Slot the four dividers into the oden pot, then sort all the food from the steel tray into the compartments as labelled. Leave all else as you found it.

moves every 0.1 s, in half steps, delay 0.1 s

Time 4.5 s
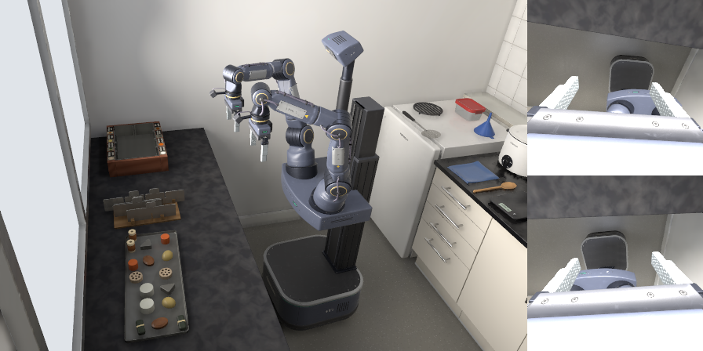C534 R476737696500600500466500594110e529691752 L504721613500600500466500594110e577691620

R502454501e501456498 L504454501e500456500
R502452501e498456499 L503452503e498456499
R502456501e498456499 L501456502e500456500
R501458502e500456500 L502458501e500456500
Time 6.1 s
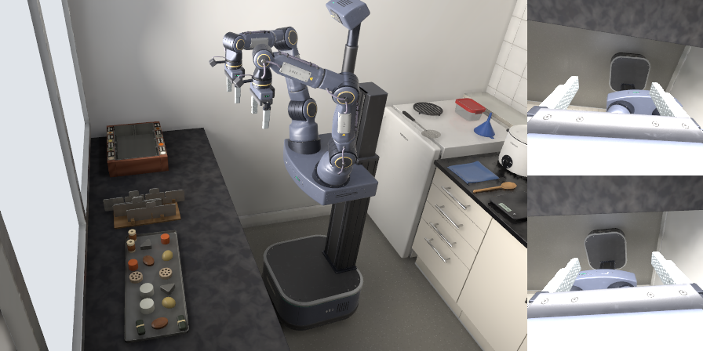C534 R476705696500600500466500594110e529657752 L504690613500600500466500594110e578658620

hold
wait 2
B500499503
B500496510
B500493519
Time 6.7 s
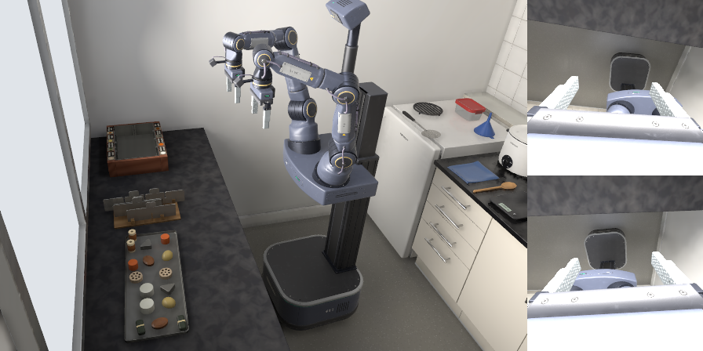C534 R475705695500600500465500593110e528658752 L505690613500600500465500594110e578658620

B501490528
B501486536
B502483544
B502480552
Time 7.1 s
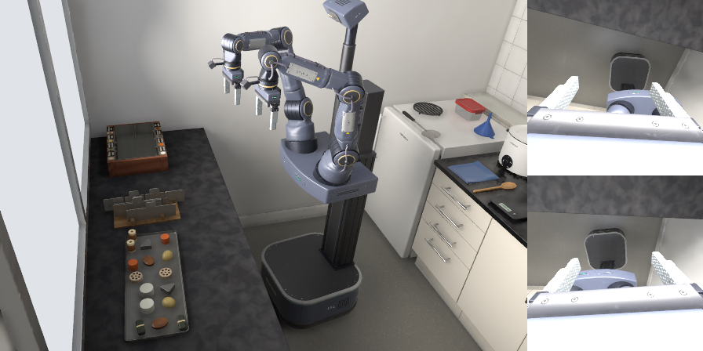C534 R474705689500600500455500589110e521658751 L512690610500600500455500590110e584658625

B502479558
B502476564
B503474571
B504471577
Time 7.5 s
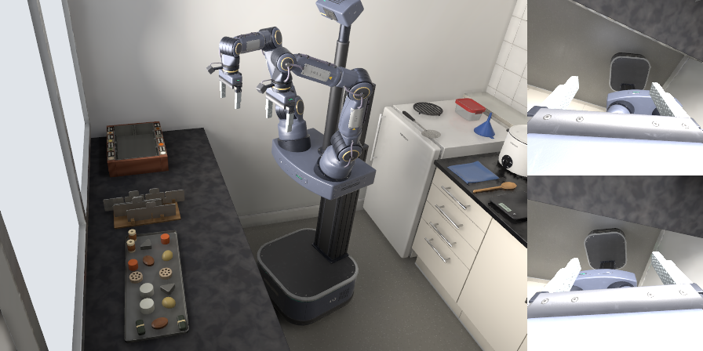C534 R473705677500600500440500580110e508658747 L525690607500600500440500580110e593658634

B504470581
B504469582
B504469585
B504468585
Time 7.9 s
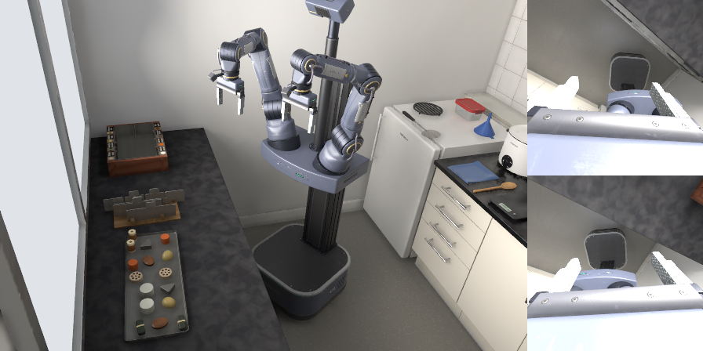C534 R475705662500600500423500564110e493658738 L542689606500600500423500564110e602658648

B504467588
B504468586
B504469584
B504470582
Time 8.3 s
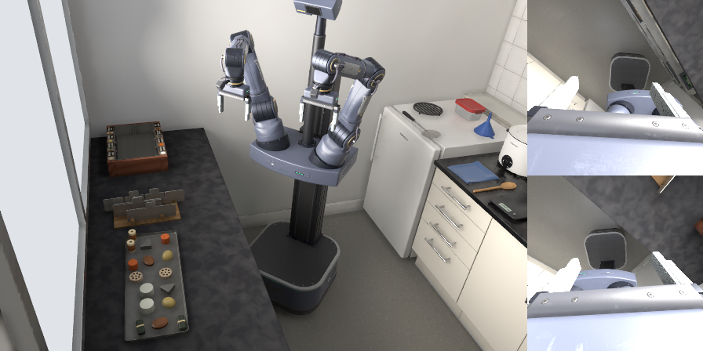C534 R481705647500600500410500543110e480658725 L559689609500600500410500543110e607658665

B504471579
B503472575
B503474571
B502476565
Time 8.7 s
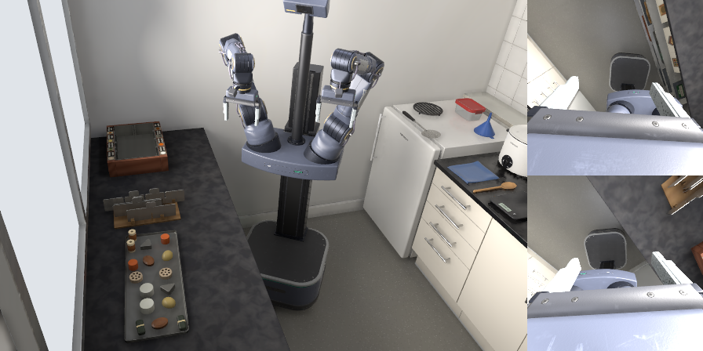C534 R489705636500600500402500522110e471658711 L574690615500600500402500522110e609658680

B502478558
B502481550
B502484543
B501487535
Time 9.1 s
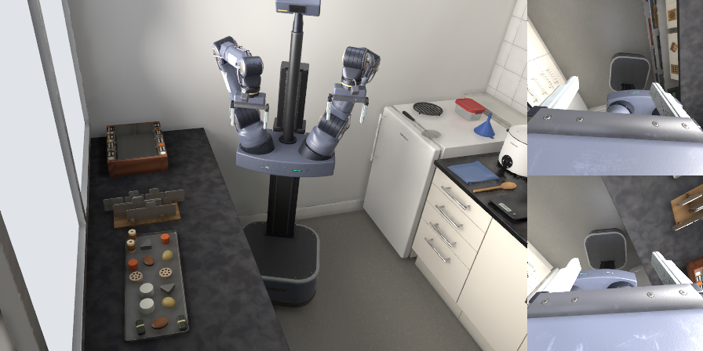C534 R496705629500600500400500507110e467658701 L583689622500600500400500507110e607658691

B500490526
B500493518
B501497509
hold
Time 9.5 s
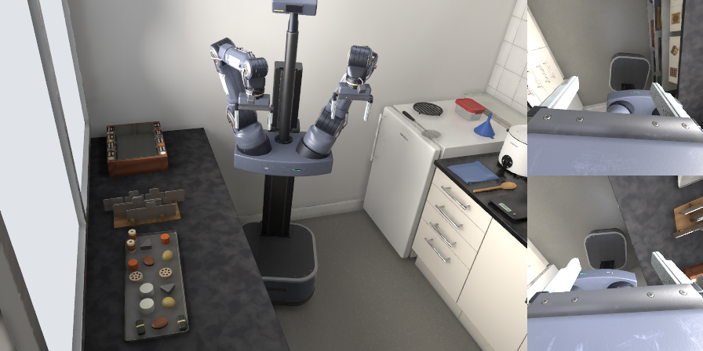C534 R499705627500600500400500501110e465658697 L586689625500600500400500501110e607658695

hold
hold
hold
hold
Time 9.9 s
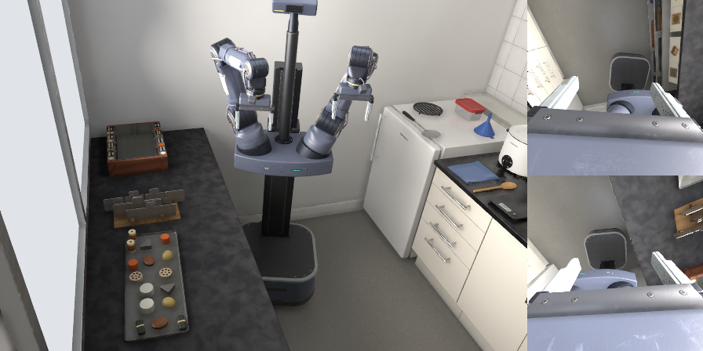C534 R499705627500600500400500501110e466658697 L587689624500600500400500501110e607658695

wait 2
E489503
E464509
E430517
E396526
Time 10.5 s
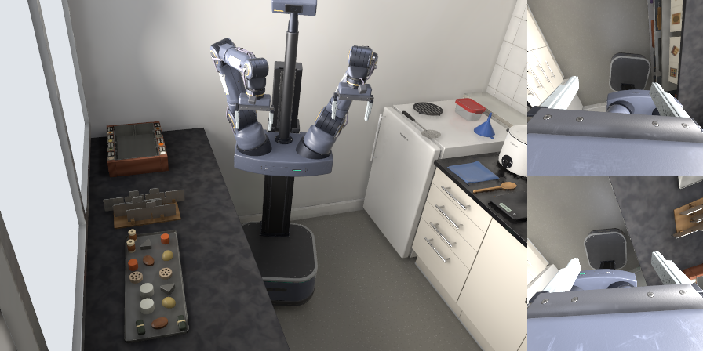C534 R499705627500600500400500501110e466658697 L586689624500600500400500501110e607658695

E371532
E360534
E365533
E385528
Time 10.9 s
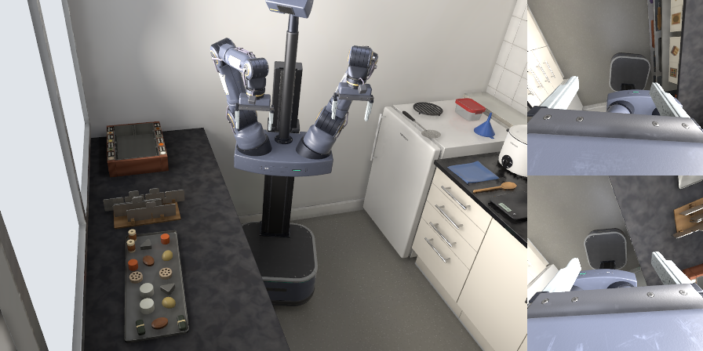C534 R499705627500600500400500501110e466658697 L586689624500600500400500501110e607658695

E417521
hold
hold
hold
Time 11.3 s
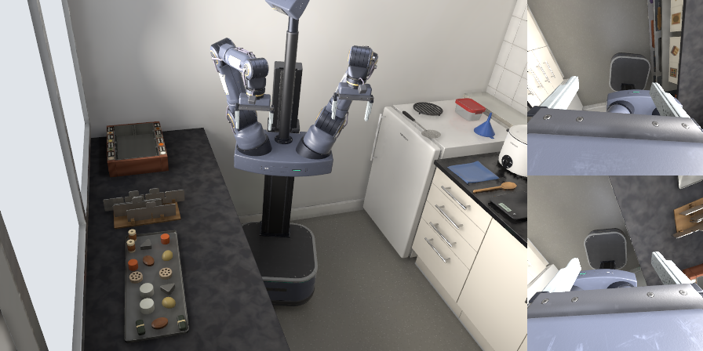C534 R499705627500600500400500501110e466658697 L586689624500600500400500501110e607658695

hold
hold
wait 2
R481510505500506500460
R460524509500512500460
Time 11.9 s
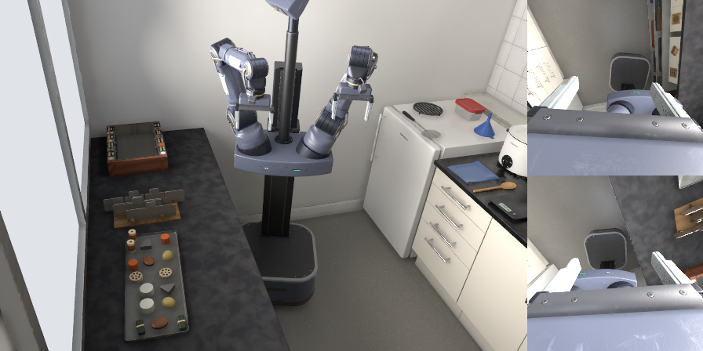C534 R499705627500600500400500501110e465658697 L586689624500600500400500501110e607658695

R429544512500522500460
R406560515500530500500
R393568517500534500500
R388572519500536500460
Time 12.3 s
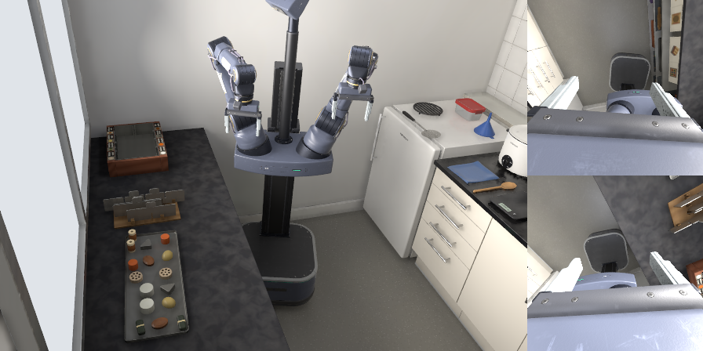C534 R483716629500600500402500519090e460657704 L586689624500600500400500501110e607658695

R383574518500536500460
R382576517499538502460
R386572518499536502461
R388572519499536502500
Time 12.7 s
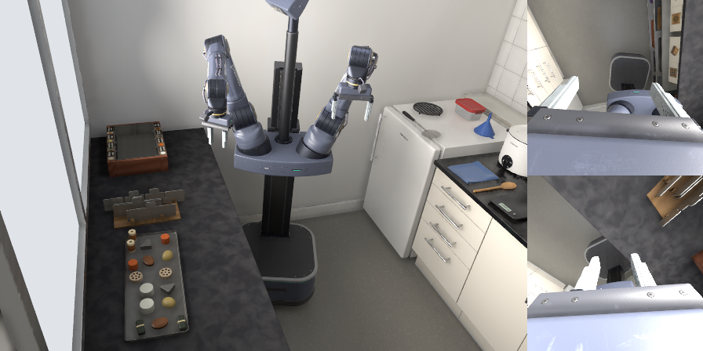C534 R459731632500600500410500544033e457658708 L586689624500600500400500501110e607658695

R386574518500536500500
R386574518500536500500
R384574517499536502500
R387572516499536502500
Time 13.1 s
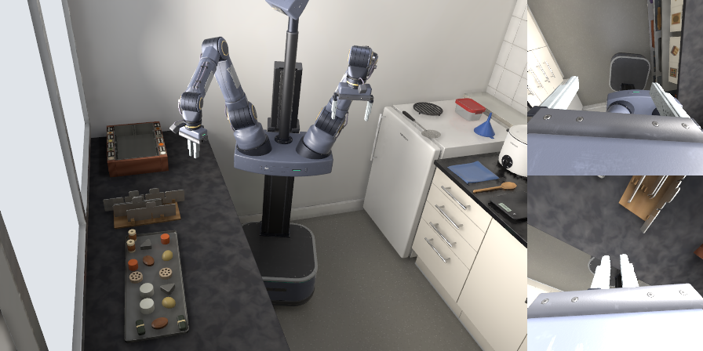C534 R435747635501600500424500565015e455659703 L586689624500600500400500501110e607658695

R386574518499538502500
R388572519500536500500
R383574518500536500500
R387572516499536502500
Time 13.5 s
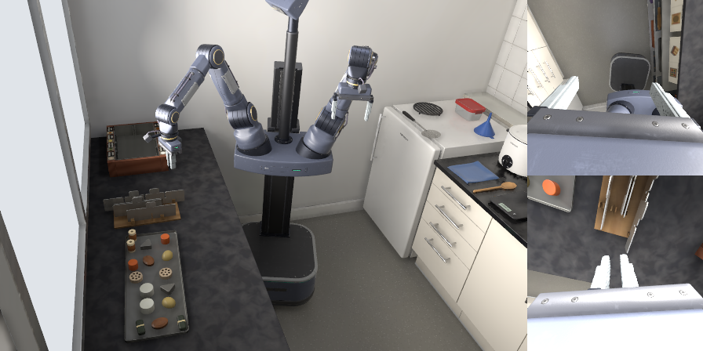C534 R411763638501600501444500583015e449665691 L586689624500600500400500501110e607658695

R392570516499536502500
R401564515499532502500
R423550514499524502500
R449532508499516502500
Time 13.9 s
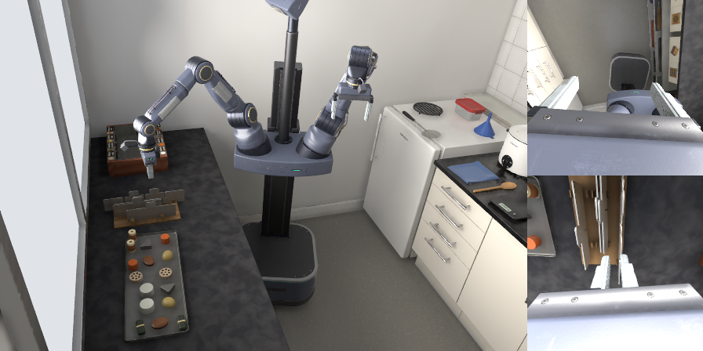C534 R389777640501600500466500594015e439676681 L586689624500600500400500501110e607658695

R477512503499508502500
hold
hold
R503496502500500500500
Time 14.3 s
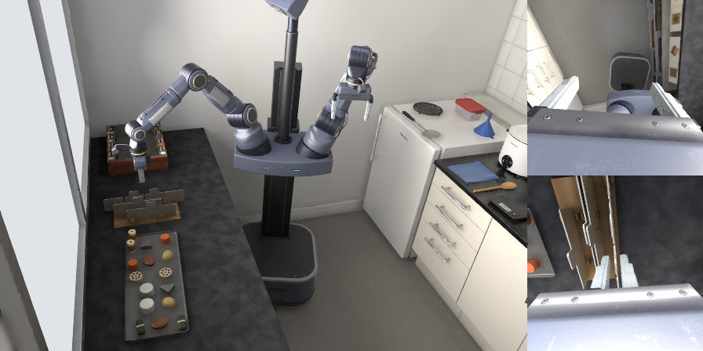C534 R385780641500600500471500596015e437678680 L586689624500600500400500501110e607658695

hold
hold
R502498501
hold
R503496502
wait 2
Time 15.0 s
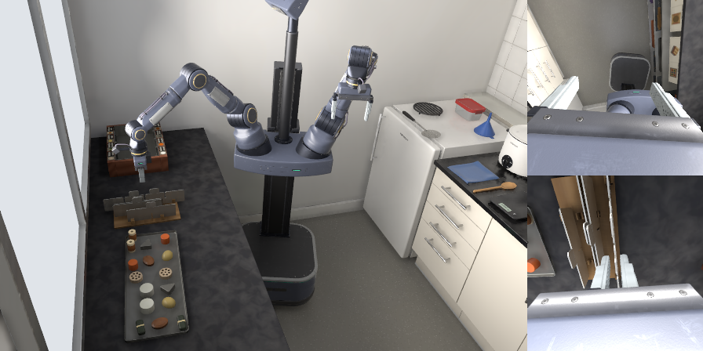C534 R385780641500600500471500596015e438678680 L586689624500600500400500501110e607658695

hold
R502516501
R504534500
R504550500
R504556500
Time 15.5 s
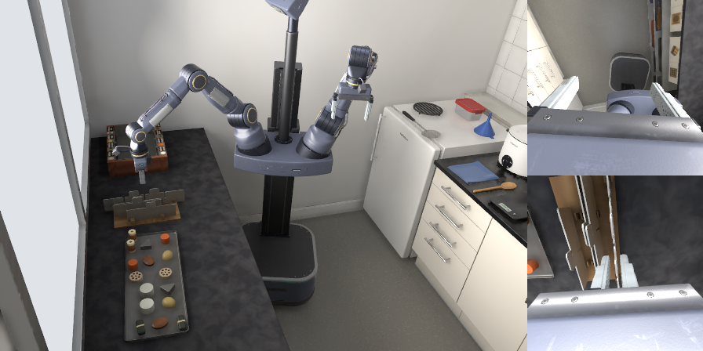C534 R385785641500600500471500596015e436681678 L586689624500600500400500501110e607658695

R503552499
R502546501
R502540501
R502540501
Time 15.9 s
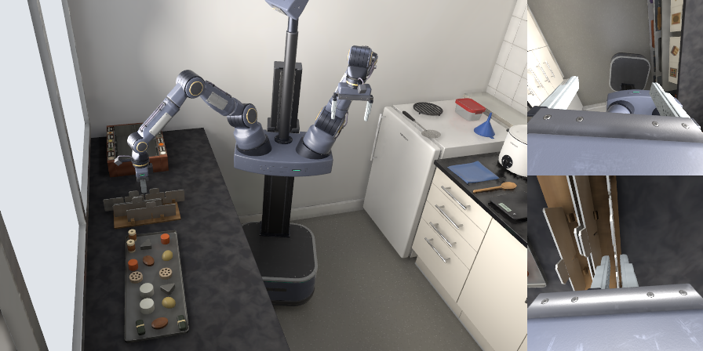C534 R385795641500600501471500596015e433686674 L586689624500600500400500501110e607658695

R502536501
R501530503
R501518503
hold
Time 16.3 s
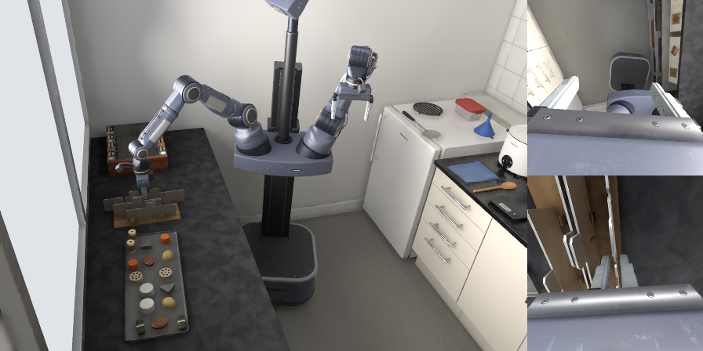C534 R385803641500600500471500596015e431690672 L586689624500600500400500501110e607658695

hold
R502498501500500500485
hold
hold
hold
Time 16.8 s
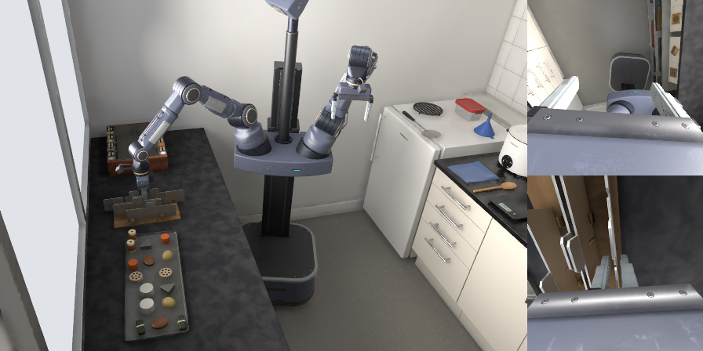C534 R385803640500600500471500596010e431690672 L586689624500600500400500501110e607658695

hold
hold
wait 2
R502478501
R502456501
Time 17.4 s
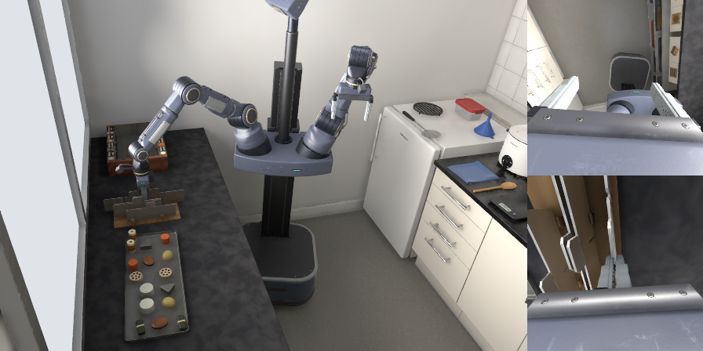C534 R385803640501600501471500596003e432689673 L586689624500600500400500501110e607658695

R501424503
R502406504
R502396504
R498404511500504500500
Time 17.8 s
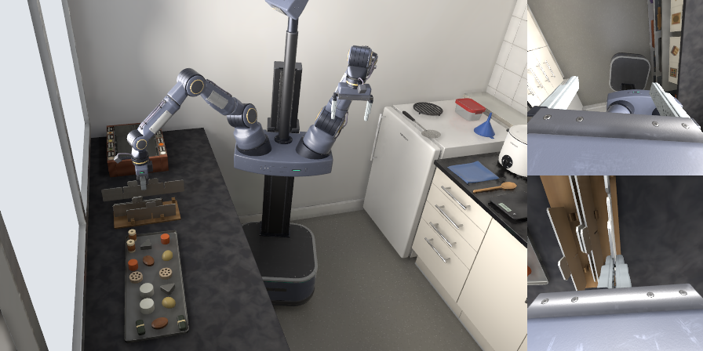C534 R386785641500600500471500596003e436680678 L586689624500600500400500501110e607658695

R489430540500516500500
R479460573498530499500
R470484605499542497500
R462494626501550498500
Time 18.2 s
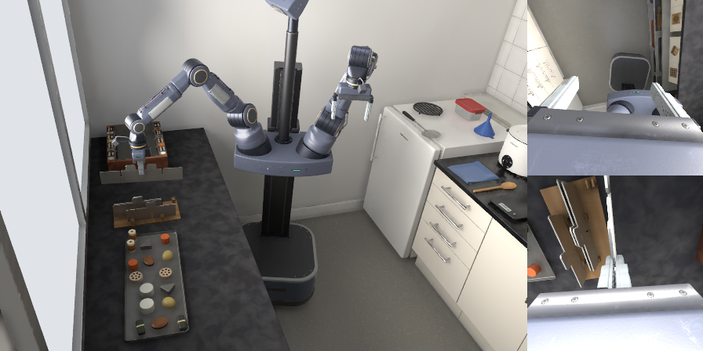C534 R381776653501600500489500599003e438674686 L586689624500600500400500501110e607658695

R461500637501554498500
R461500632500554500500
R461498632500556500500
R461498632500554500500
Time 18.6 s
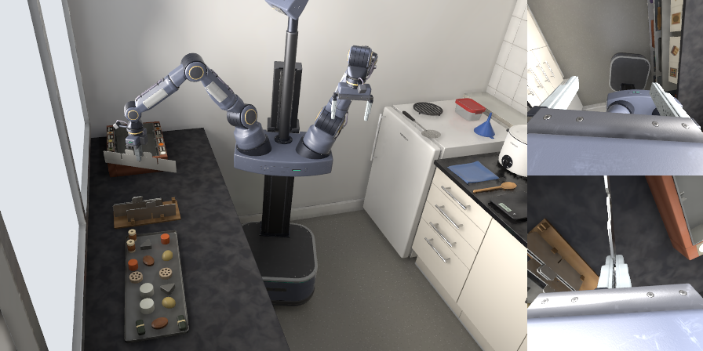C534 R372776681502600499529500596003e435673694 L586689624500600500400500501110e607658695

R460498634500554500500
R460500634500554500500
R460500634500554500500
R460498638500556500500
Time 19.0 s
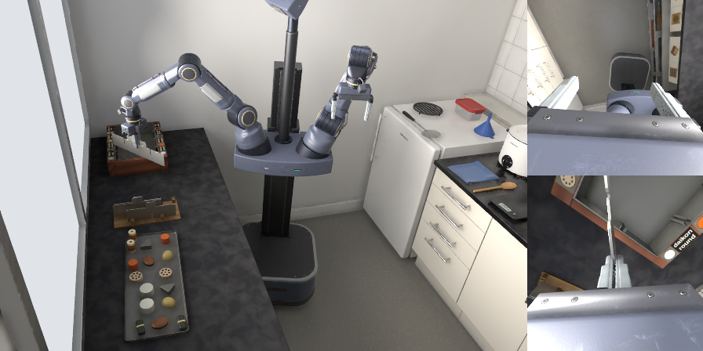C534 R363776708502600498564500577003e428677699 L586689624500600500400500501110e606658695

R460498634500554500500
R459498636500556500500
R463500624500552500500
R467502617500548500500
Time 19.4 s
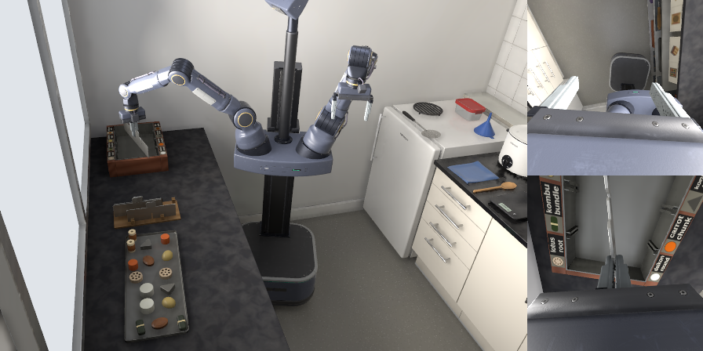C534 R354777735502600497588500547003e418686707 L586689624500600500400500501110e607658695

R476508590499536502500
R484514556499522502500
R493510524
hold
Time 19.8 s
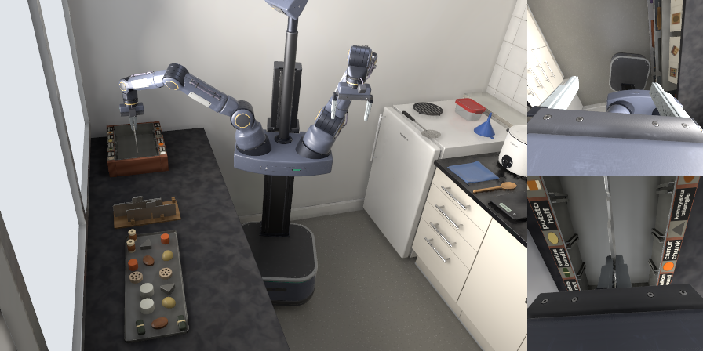C534 R350779748501600496595500530003e413693713 L586689625500600500400500501110e607658695

hold
hold
R502502501500502500500
R501506503
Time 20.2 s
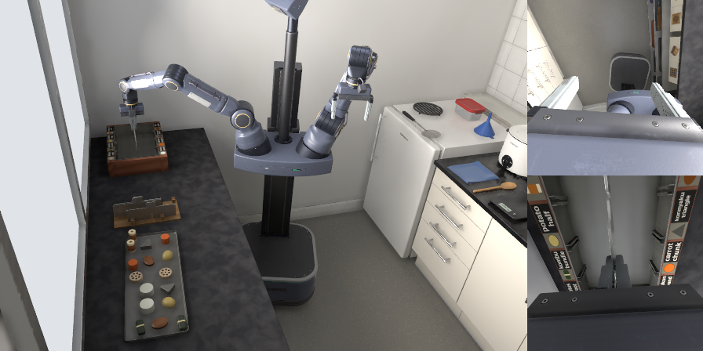C534 R350780748501600496596500530003e413694713 L586689624500600500400500501110e607658695

R501512503
R501514503
R502514504
R501510505
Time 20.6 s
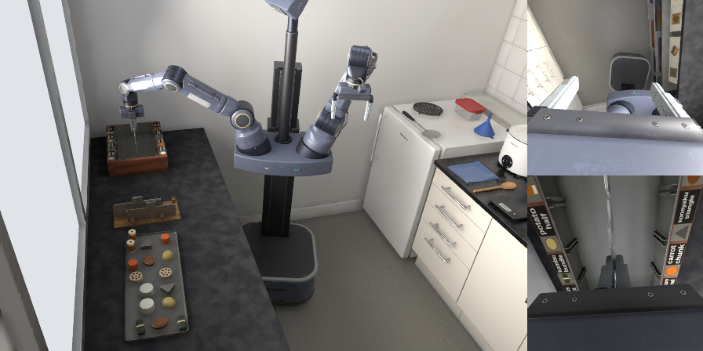C534 R350783749501600496596500529003e412695713 L586689624500600500400500501110e607658695

R501510505502500501500
R502514501
R503524499504500500500
R503534499504500500500
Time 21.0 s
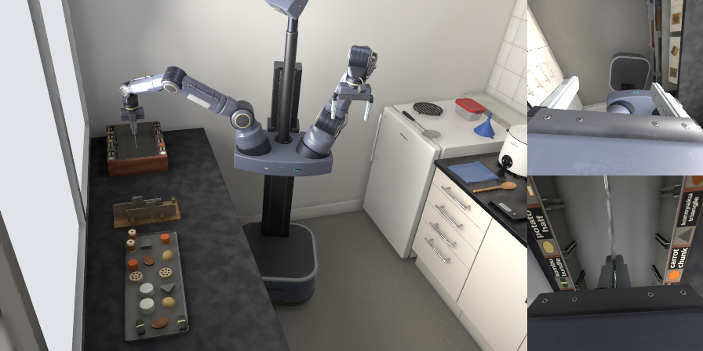C534 R350787749501600498596500529003e411697713 L586689624500600500400500501110e607658695

R503542499
R503544499502500501500
R502538501
R502528501
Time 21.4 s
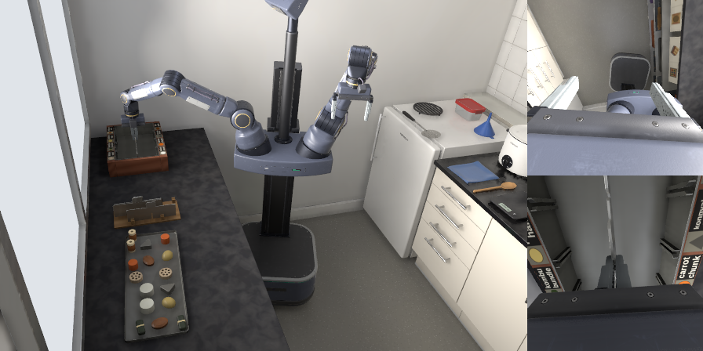C534 R350796748500600500596500529003e409701712 L586689624500600500400500501110e607658695

R502518501
R502510501
hold
hold
